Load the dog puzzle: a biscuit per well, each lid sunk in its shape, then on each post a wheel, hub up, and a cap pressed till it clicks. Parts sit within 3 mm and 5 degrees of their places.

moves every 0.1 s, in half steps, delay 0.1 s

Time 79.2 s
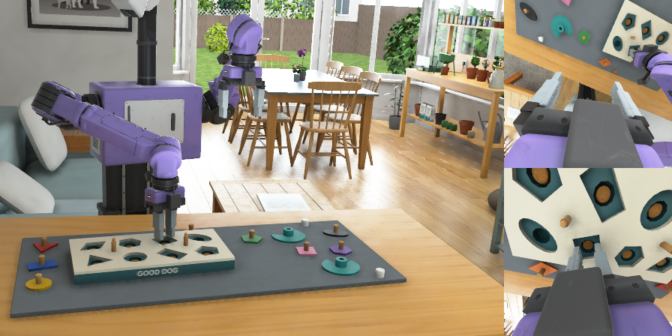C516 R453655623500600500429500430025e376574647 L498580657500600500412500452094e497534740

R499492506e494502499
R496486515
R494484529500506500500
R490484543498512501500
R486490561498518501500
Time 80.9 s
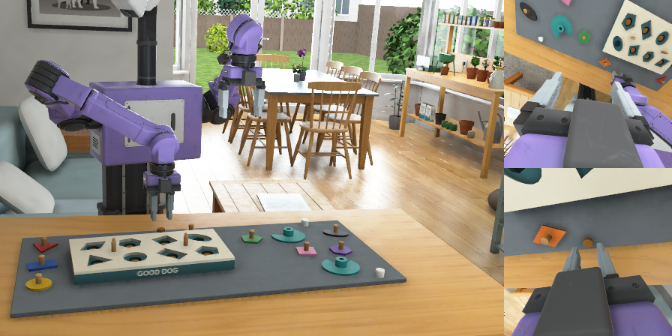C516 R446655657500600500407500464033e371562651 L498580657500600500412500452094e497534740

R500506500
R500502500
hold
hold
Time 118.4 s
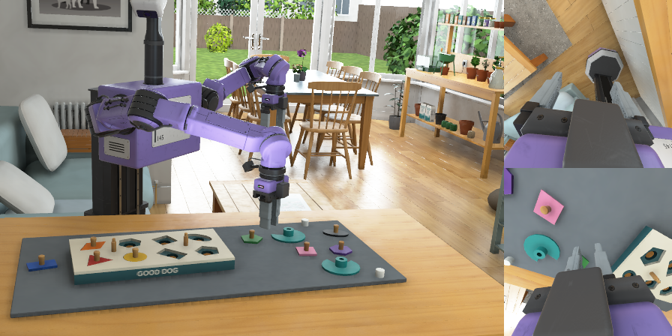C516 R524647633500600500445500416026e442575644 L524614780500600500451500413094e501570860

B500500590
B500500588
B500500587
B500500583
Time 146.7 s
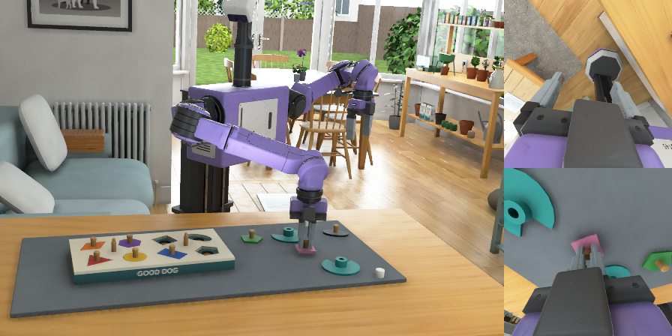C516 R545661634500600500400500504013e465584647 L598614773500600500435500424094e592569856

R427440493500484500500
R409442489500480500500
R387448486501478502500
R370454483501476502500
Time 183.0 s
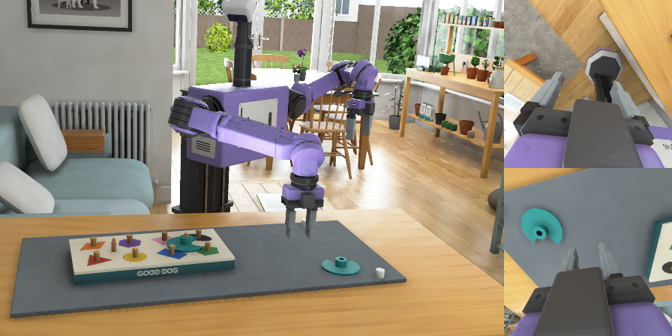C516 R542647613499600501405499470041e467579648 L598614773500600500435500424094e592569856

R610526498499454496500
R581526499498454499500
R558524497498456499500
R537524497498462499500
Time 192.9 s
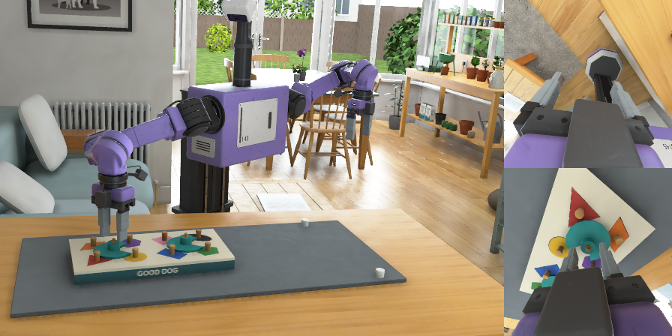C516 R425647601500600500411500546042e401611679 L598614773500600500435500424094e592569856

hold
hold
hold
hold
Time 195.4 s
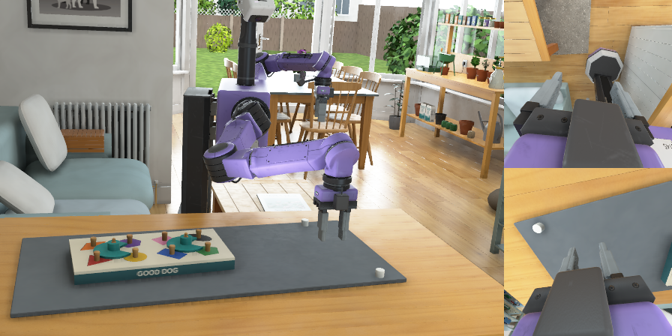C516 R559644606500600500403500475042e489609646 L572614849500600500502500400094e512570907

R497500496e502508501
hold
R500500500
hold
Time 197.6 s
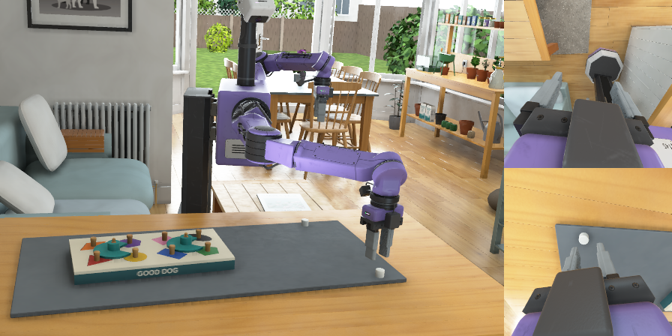C516 R588654603499600500417500445034e516594644 L572614849500600500503500400094e512570906

R507516499
R503510499
hold
hold
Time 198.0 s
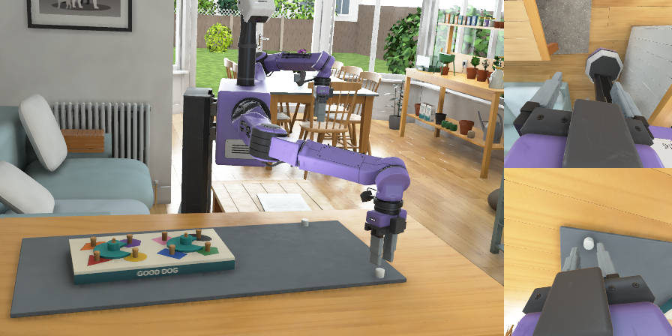C516 R590656603500600500419500441034e517593644 L572614849500600500503500400094e512570906

hold
R497512501
R497522501
R497532501
R498532499
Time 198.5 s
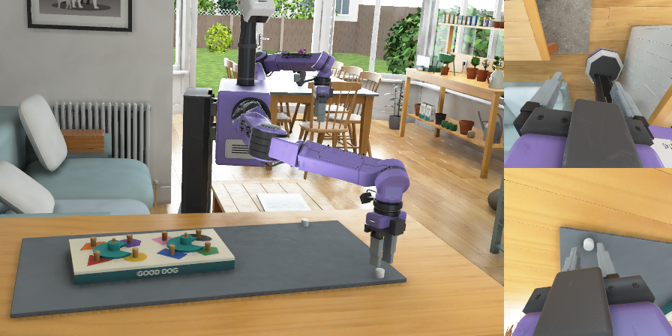C516 R589658603500600500419500441034e517594644 L572614849500600500503500400094e512570906

R500526500
R500518500
R500510500
hold
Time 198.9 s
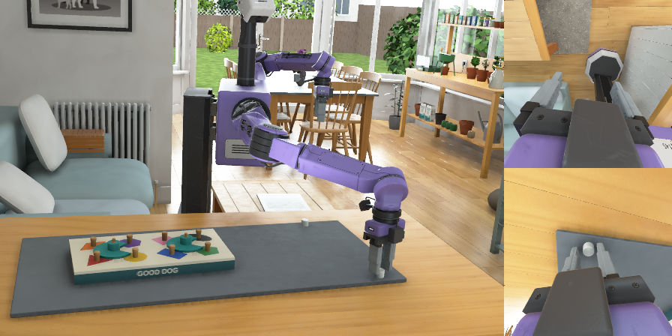C516 R589663603500600500419500441034e517594644 L572614849500600500503500400094e512570906

hold
R500500500500500500466
hold
hold
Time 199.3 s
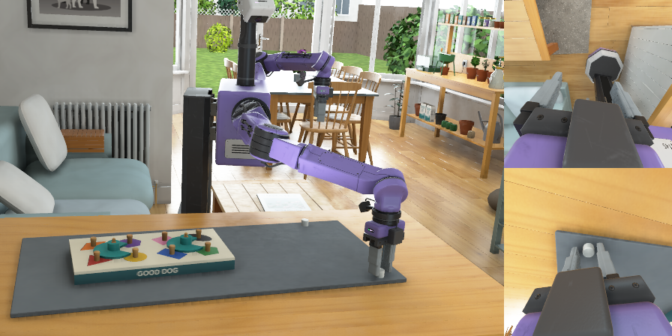C516 R589663602500600500419500441021e517594644 L572614849500600500503500400094e512570906

hold
R499498502
R496486505
R490472511
R482454523
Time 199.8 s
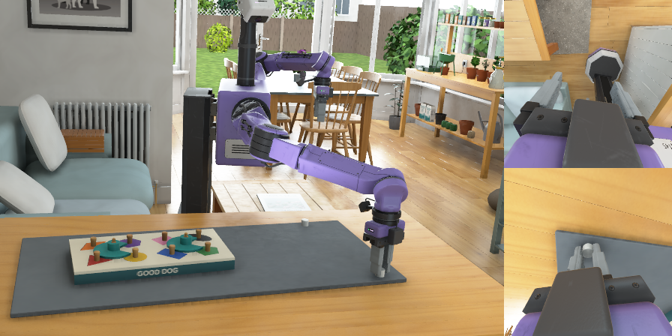C516 R589663603500600500419500441020e517594644 L572614849500600500503500400094e512570906

R475442533502498501500
R466432543
R459428549502496501500
R460430545499496502500
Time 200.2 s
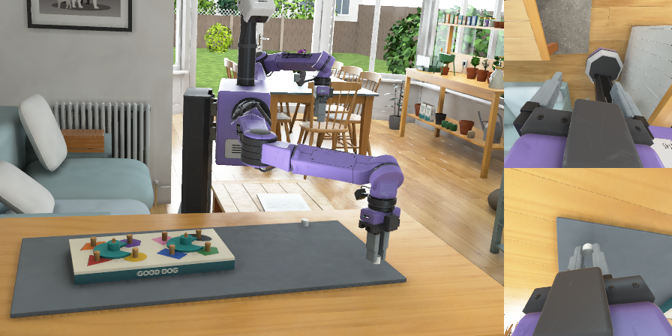C516 R586655607501600500420501441020e510598643 L572614849500600500503500400094e512569906

R466436539499494502500
R476450526
R484462519
hold
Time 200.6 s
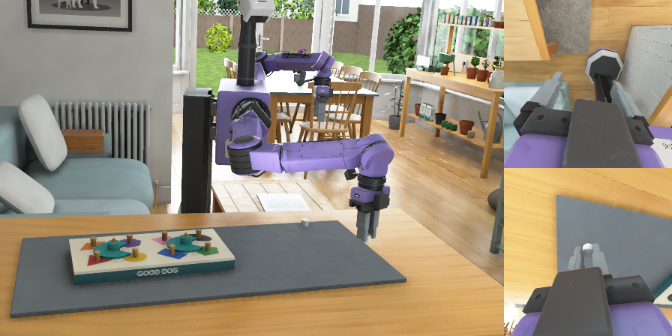C516 R580644614501600500421500438020e503603643 L572614849500600500503500400094e512569906

hold
R499496502
hold
hold
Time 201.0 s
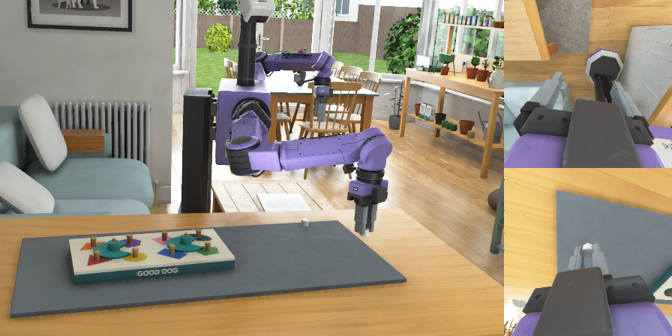C516 R579641615500600500421500438020e502603643 L572614849500600500503500400094e512569906

hold
B500500498
B500500490
B500500479
R496502498 B500500466
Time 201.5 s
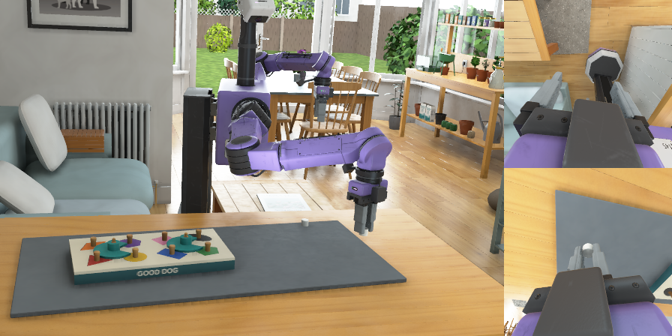C516 R577641614500600500420500439020e499603643 L573614848500600500501500400094e515570906

B500500455
L502500496 B500500445
R496500499 B500500436
L501500498 B500500429
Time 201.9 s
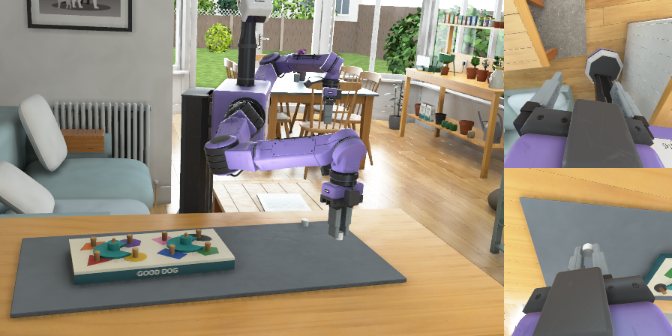C516 R555641603500600500413500450020e479603643 L582614836500600500488500401094e533569900

B500500423
R498500500 B500500419
B500500415
R498500500 B500500414
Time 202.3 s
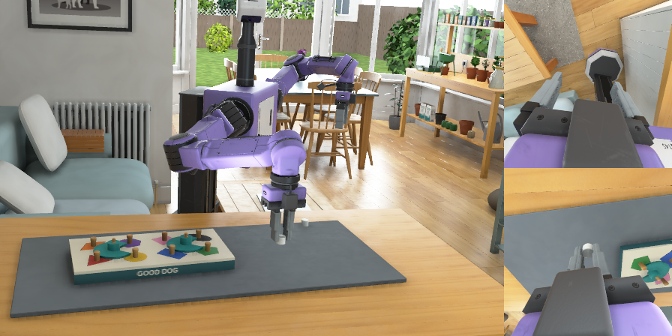C516 R515641592500600500405500470020e450603648 L592614813500600500467500406094e560569887

B500500415
R498498500 L500500500 B500500417
B500500421
B501500424
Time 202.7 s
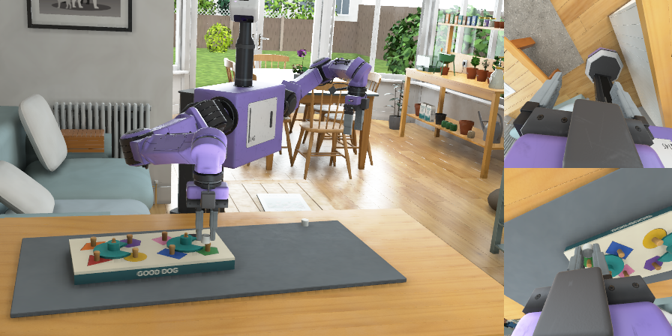C516 R472641591500600500400500493020e421604659 L597614788500600500446500416094e582569868

R500498502 B502500429
L502500500 B502500438
B501500450
R504500499 B500501462
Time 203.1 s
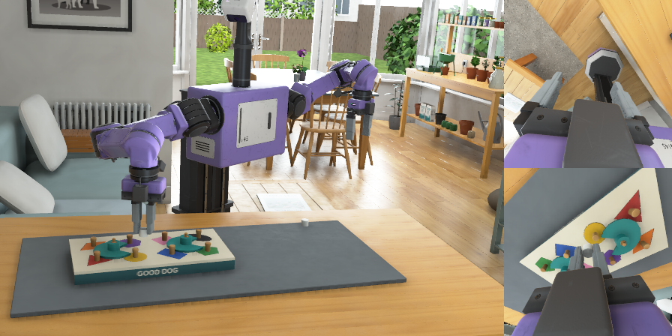C516 R438641596500600500401500511020e402603672 L598614767500600500432500427094e597569849

L499500504 B499500474
R503498501 B498500486
R504498500 L500500504
hold
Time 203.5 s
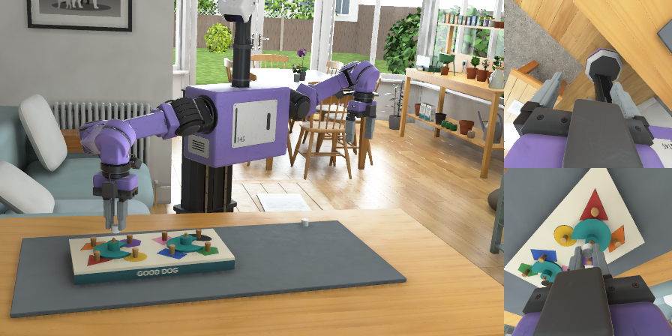C516 R426641600500600500402500518020e397603676 L597614760500600500427500432094e600569843

L503500501
hold
hold
hold
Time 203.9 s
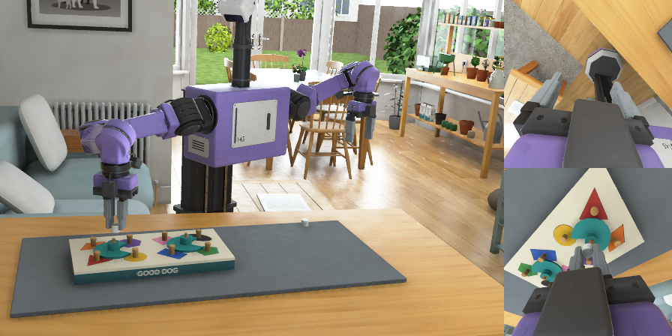C516 R427641600500600500402500518020e397603676 L597614760500600500427500432094e600569844

R497500503
R495500504
R493500505
R492502506
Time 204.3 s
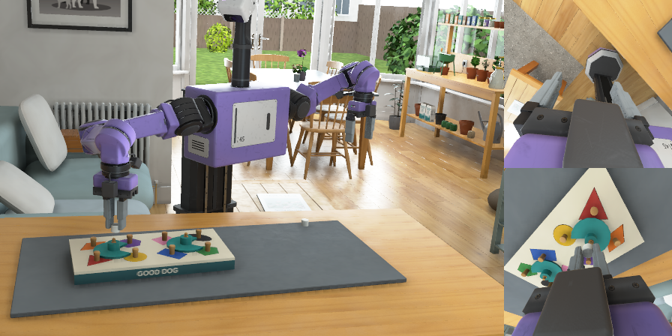C516 R427641600500600500402500518020e397603677 L597614760500600500427500432094e600569844

R492506506
R493510505
R497512503
R499514503
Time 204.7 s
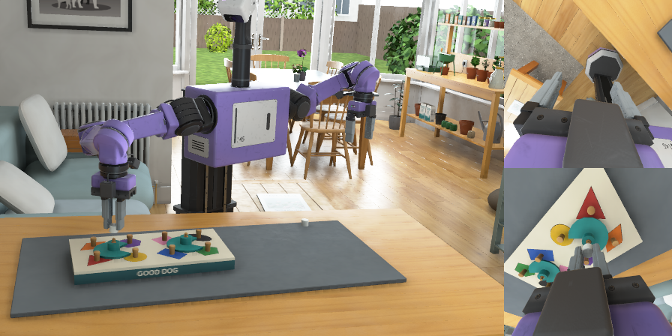C516 R425642601500600500402500518020e396604678 L597614760500600500427500432094e600569844

R500512500
hold
R500504500
hold
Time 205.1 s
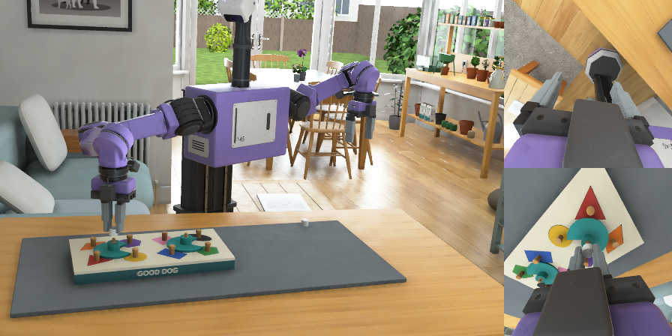C516 R425644601500600500402500518020e396605678 L597614760500600500427500432094e600569844

hold
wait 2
R500506500
R501510502
R501514502
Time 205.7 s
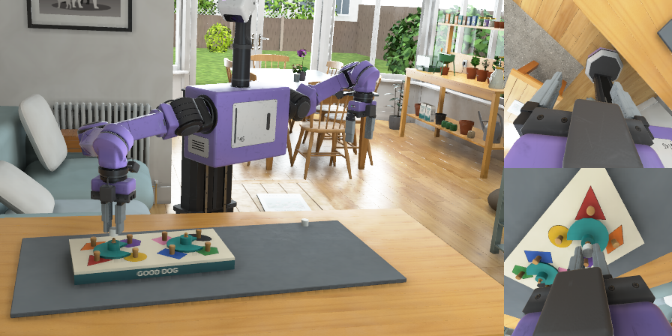C516 R425645601500600500402500518020e396605678 L597614760500600500427500432094e600569844

R501514502
R500514500
R500516500
R500516500
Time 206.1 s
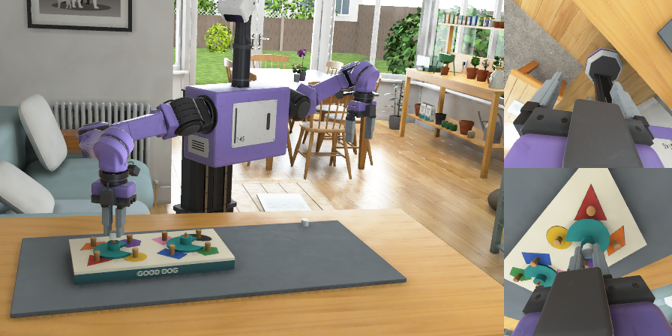C516 R425647601500600500402500518020e396605678 L597614760500600500427500432094e600569844

R500518500
R500516500
R500516500
hold
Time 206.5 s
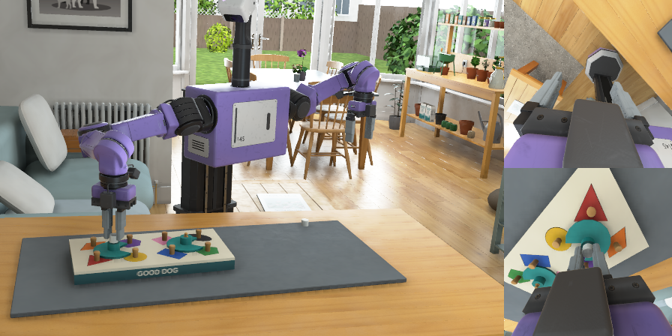C516 R425649601500600499402500518020e396606679 L597614761500600500427500432094e600569844

hold
hold
R500508500502500499500
R500502500
R500498500
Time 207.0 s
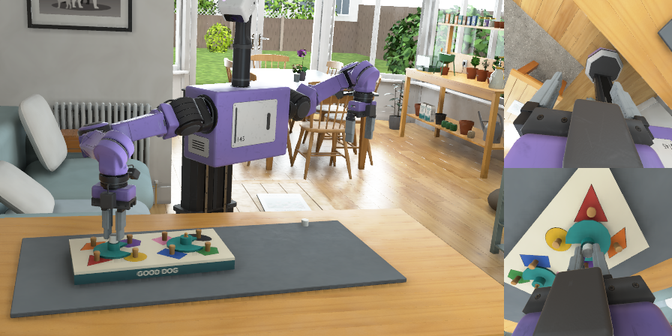C516 R425649601500600499402500518020e396606679 L597614761500600500427500432094e600569844

R500496500
R500494500
hold
hold
hold
